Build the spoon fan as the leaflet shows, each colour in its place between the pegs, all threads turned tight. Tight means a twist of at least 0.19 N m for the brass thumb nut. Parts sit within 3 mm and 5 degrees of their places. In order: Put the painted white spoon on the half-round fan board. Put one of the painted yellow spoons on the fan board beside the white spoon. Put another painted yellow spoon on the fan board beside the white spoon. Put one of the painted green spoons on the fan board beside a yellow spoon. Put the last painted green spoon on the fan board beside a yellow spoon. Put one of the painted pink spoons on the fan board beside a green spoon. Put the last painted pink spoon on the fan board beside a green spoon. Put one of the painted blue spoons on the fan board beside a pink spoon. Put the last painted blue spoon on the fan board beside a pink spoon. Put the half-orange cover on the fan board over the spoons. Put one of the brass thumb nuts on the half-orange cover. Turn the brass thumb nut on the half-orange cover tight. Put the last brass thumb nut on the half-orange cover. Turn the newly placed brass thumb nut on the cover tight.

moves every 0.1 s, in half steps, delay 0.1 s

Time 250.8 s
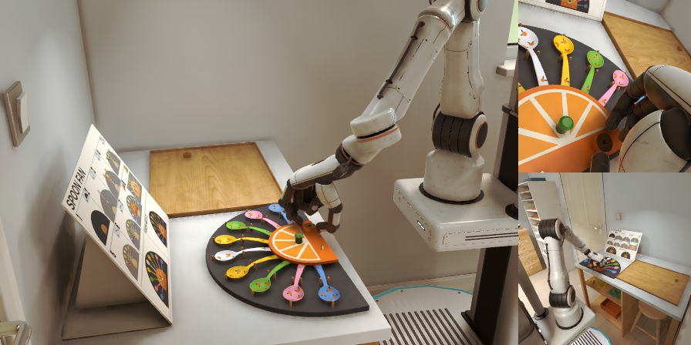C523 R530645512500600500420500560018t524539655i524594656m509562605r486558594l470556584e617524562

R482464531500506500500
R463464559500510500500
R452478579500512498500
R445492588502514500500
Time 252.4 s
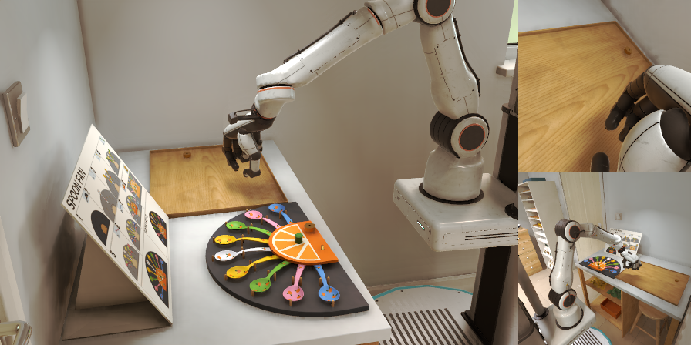C523 R487637576501600499445502583020t524538655i524595656m509562606r486558594l470555585e600527572

R441498592502514504500
R441500592502514502500
R443500590502514502500
R443500592502514504500
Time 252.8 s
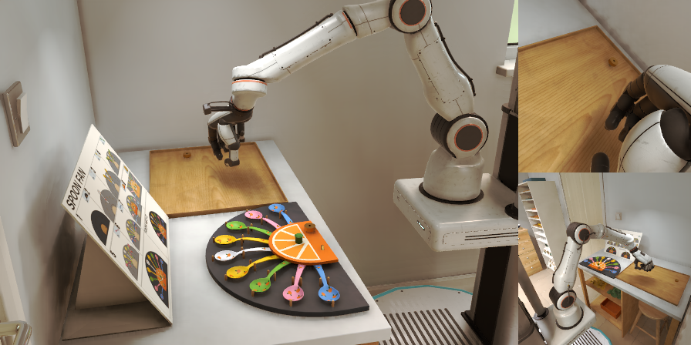C523 R474637596501600499453501588020t524538655i524595656m509562606r486558594l470555585e588532576

R443500590502514504500
R443500592502514502500
R443500588502514502500
R443500590502514504500
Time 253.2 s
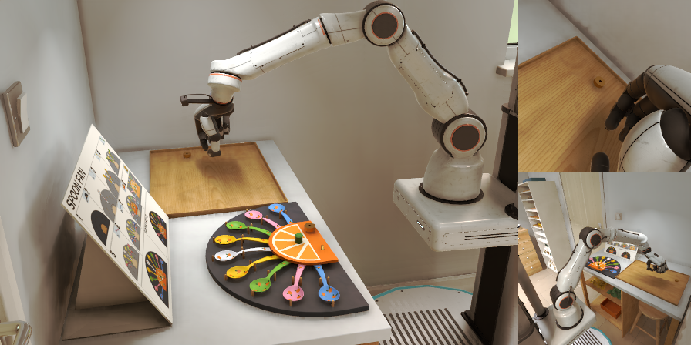C523 R461637616501600499463501593020t524538655i524595656m509562606r486558594l470555585e576541582

R445508588502514504500
R445516588502514502500
R451530577502512502500
R458540564502510504500
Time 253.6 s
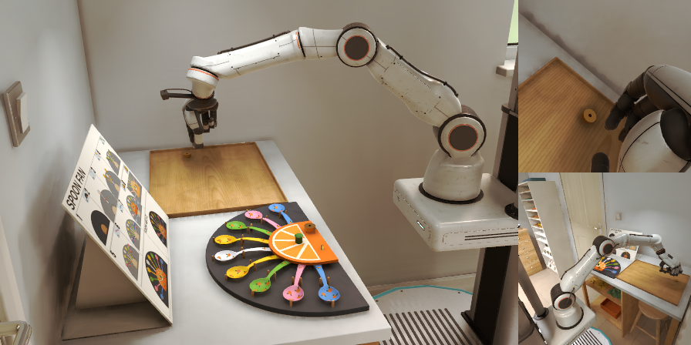C523 R448639635501600499473501596020t524538655i524595656m509562606r486558594l470555585e562557590

R470540546502508504500
R482534529502506502500
R491518511
hold
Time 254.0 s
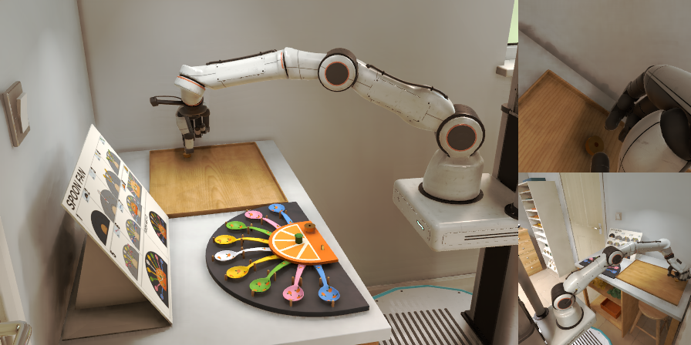C523 R441647646501600499479501598020t524538655i524595656m509562606r486558594l470555585e554572595

hold
hold
hold
hold
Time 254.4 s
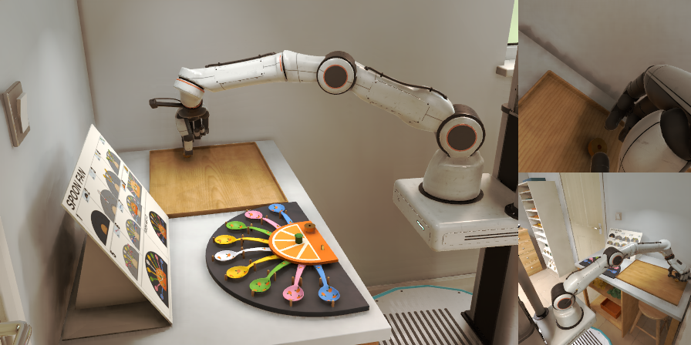C523 R440648646500600500480500598020t524538655i524595656m509562606r486558594l470555585e553573595

R502496498
hold
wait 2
R504498498
R503502496
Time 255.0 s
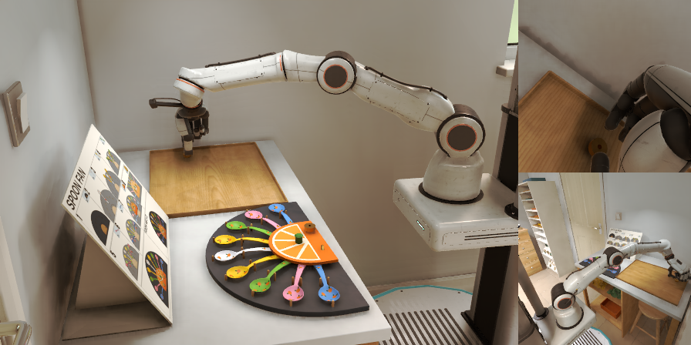C523 R440648646500600500480500598020t524538655i524595656m509562606r486558594l470555585e553573595

R503504496
R502508498
R502508498
R502510498
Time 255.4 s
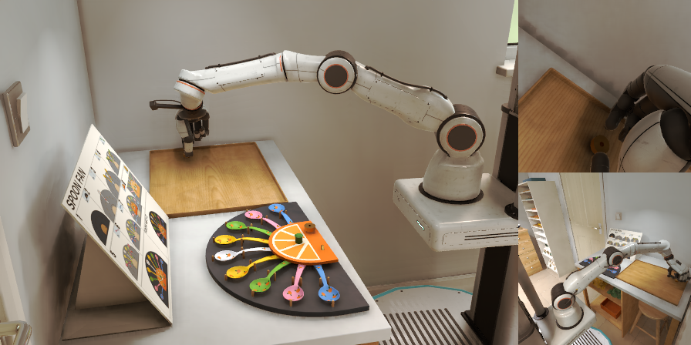C523 R441649646500600500480500598020t524538655i524595656m509562606r486558594l470555585e553573595

R502508500
R502510500
R502510500
R502508500
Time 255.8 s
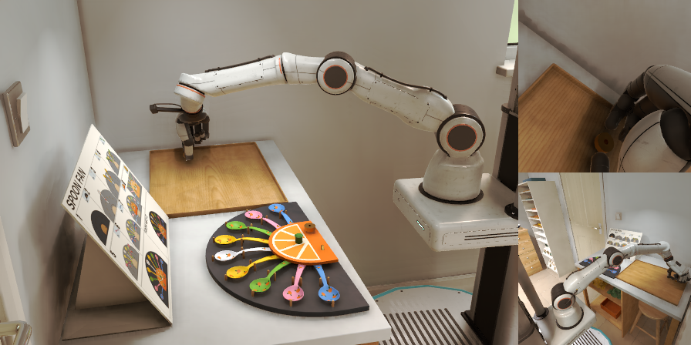C523 R441652646500600500480500598020t524538655i524595656m509562606r486558594l470555585e553573595

R502508500
R502498500
hold
hold
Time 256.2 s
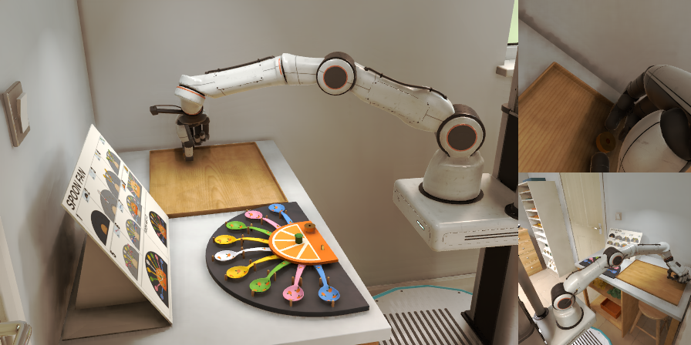C523 R440653646500600500480500598020t524538655i524595656m509562606r486558594l470555585e553573595

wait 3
R504496498
Rt501503500i500498500
R502496500t501506500i501495500
hold
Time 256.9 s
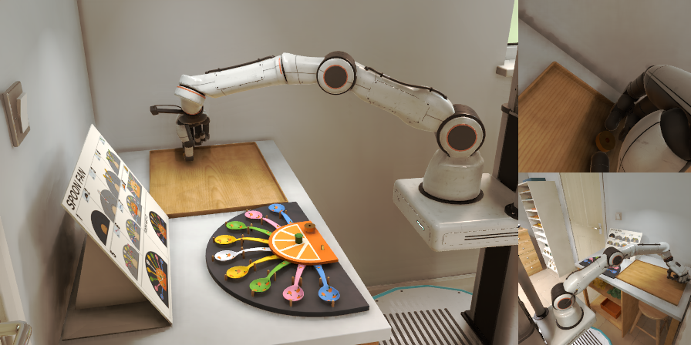C523 R441653645500600500480500598017t524539655i524594656m509562605r486558594l470555585e553573595

Ri500495500
Ri500495500
Ri500495500
Rt499502500i500499500
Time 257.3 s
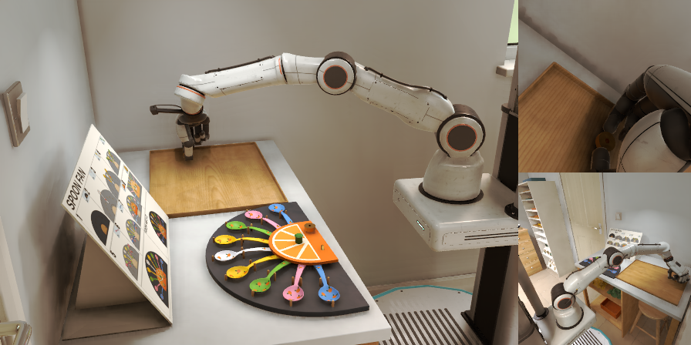C523 R441652646500600500480500598010t525544655i525588657m509562605r486558594l470555585e553573595

Rt500500499i500499499
Rt500502498i500497498m500500497r500500497l500501497
Rt501503498i501495498m500499495r500500496l501500496
R502496500r500500496l501501496
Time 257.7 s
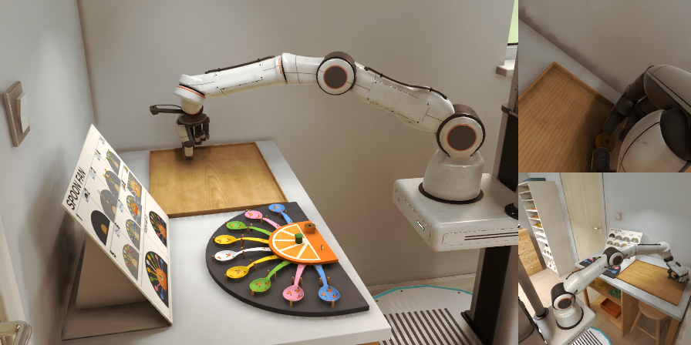C523 R441652646500600500480500598009t524544654i525587656m509562603r486558592l470556583e553573595

R502490500t501505499i501495499m500500495r500500496l501501496
R502482500m500500495r499500496l501501496
R502474500m500500496r499500496l500501497
R505466493t500506498m500500496r500501496l500500497
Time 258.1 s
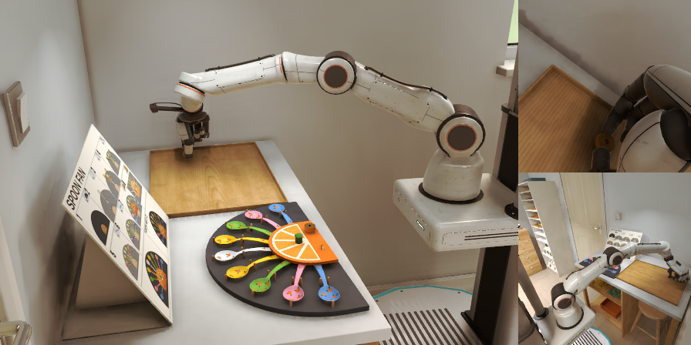C523 R441650646500600500480500598008t525544654i525586656m509561597r486557587l470557578e553573595

R518450471500498500500m500500496r500501496l500501497
R535442445i501495498m500500496r500501496l500501497
R547450423500496502500t501505499m500501497l500501497
R555468410500496500500m500501497r499502498l500501498
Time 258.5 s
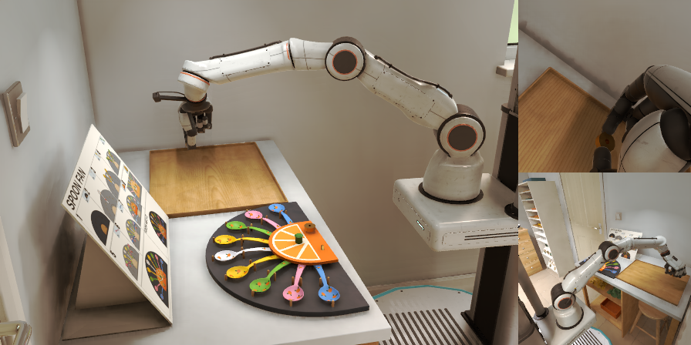C523 R445640638499600500478500598007t524545654i526586657m509561592r486558582l469558574e558563592

R558484406498496498500
R558490404498496498500m500502498r499502499
R558496404
R560498404499498496500
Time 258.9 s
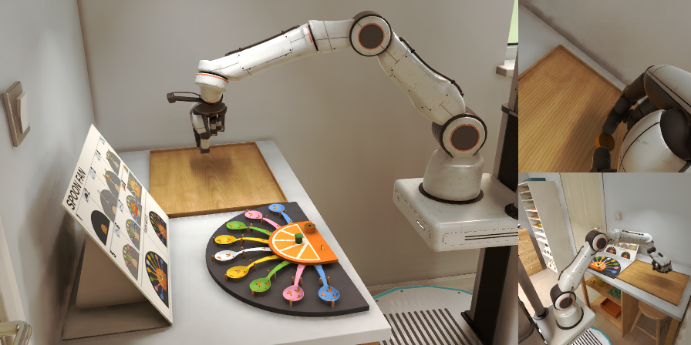C523 R458637617498600500475500597009t524545655i526586657m509564589r485560580l469559572e570546583

R560500404499496496500
R558498404498496498500
R556498406498496498500
R556498406498496496500
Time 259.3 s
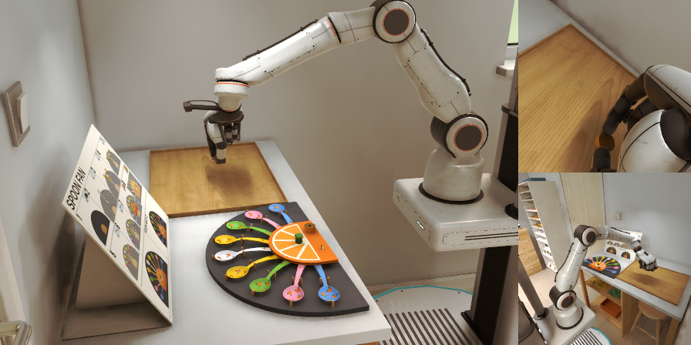C523 R472637594498600500472499596009t524545655i526586657m509564588r485560580l469559572e584536574

R560500402498496496500
R558500406
R558500406498496498500
R558498404
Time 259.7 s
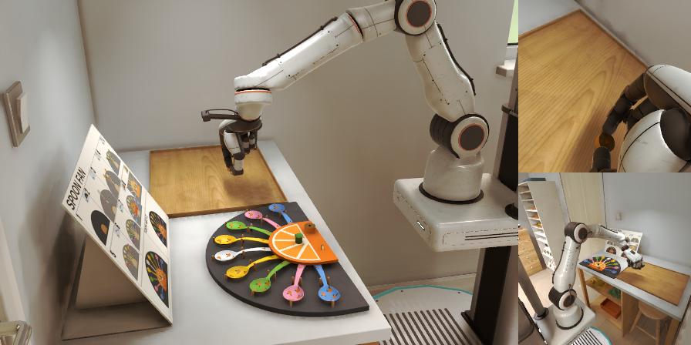C523 R484637576499600500470499596009t524545655i526586657m509564588r485560580l469559572e590532570

R556498404499496496500
R558500404499496496500
R556500406498496498500
R558498406498496498500
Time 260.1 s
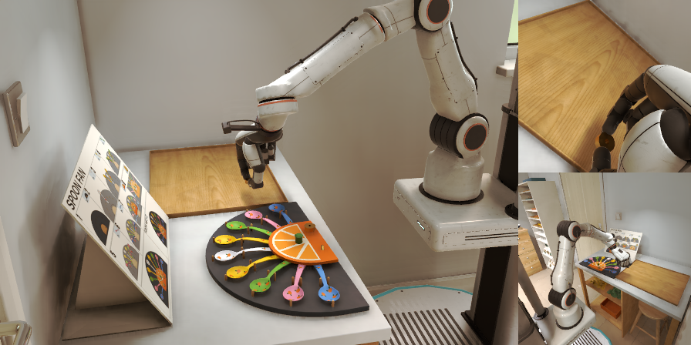C523 R497637555499600501467499595009t524545655i526586657m509564588r485560580l469559572e597529564

R556498406498496498500t502505498i500495498r500501499
R558500404498496496500
R556500406498496496500
R558498402498496498500
